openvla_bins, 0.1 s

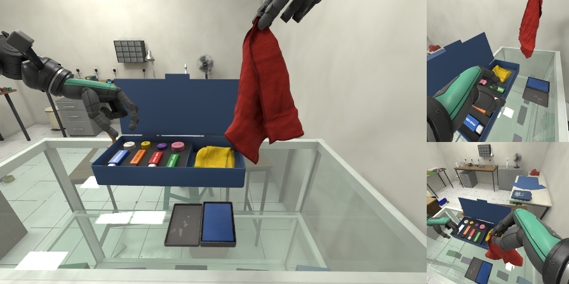R 84 -205 326, -62 70 37, 1 -46 89, 0, tips 14 34 125, 24 47 125, 6 47 124, -10 43 56, -22 42 51. L -205 -32 436, 43 89 16, -71 45 -54, 26, tips 15 -26 124, 24 -67 125, 7 -67 125, -10 -40 66, -21 -39 59. Base. Head 0 23. Camera 366, 0 -89 -46

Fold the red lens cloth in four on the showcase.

128 128 128 128 128 128 0 128 128 128 128 128 128 128 128 128 128 128 128 128 128 128 128 128 128 128 128 128 69 128 128 128 128 128 128 128 128 128 128 128 128 128 128 128 125 138 128 128 128
